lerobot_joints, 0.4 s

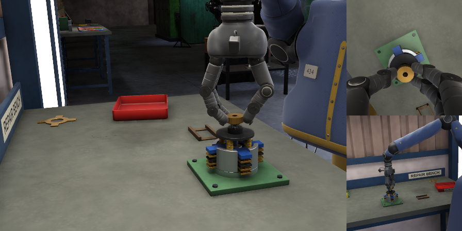R joints 145 -13 -131 86 -34 55 -118, 701 275 131, 1 0 -100, 72 -69 1, 25, tips 0 -24 177, 15 23 178, -15 23 178. Torso joints 466. Base. Camera 1172 902 347, -45 -85 -27, -88 48 -4
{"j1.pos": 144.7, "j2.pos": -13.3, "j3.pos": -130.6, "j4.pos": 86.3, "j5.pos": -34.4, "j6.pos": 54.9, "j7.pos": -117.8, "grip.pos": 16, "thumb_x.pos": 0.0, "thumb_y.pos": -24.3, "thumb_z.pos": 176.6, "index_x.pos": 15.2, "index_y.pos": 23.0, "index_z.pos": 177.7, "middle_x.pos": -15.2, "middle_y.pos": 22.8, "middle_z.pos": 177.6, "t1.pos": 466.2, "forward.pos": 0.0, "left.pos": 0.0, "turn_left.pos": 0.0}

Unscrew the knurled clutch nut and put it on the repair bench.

{"j1.pos": 145.2, "j2.pos": -13.5, "j3.pos": -131.6, "j4.pos": 86.3, "j5.pos": -32.2, "j6.pos": 55.6, "j7.pos": -147.2, "grip.pos": 7, "thumb_x.pos": 0.0, "thumb_y.pos": -9.5, "thumb_z.pos": 170.9, "index_x.pos": 15.2, "index_y.pos": 13.7, "index_z.pos": 174.5, "middle_x.pos": -15.2, "middle_y.pos": 13.2, "middle_z.pos": 174.6, "t1.pos": 466.1, "forward.pos": 0.0, "left.pos": -0.2, "turn_left.pos": 0.0}
